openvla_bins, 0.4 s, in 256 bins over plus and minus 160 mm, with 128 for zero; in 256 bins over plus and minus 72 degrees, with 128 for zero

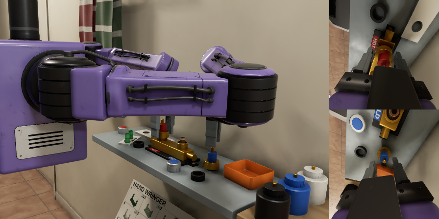R 134 84 874, -3 98 21, 35 -18 92, 42. L -7 72 1022, -3 98 21, 69 -13 71, 55. Base. Camera 347, 3 -98 -21

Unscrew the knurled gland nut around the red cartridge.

128 128 128 128 128 128 115 128 128 127 130 51 112 10 128 128 128
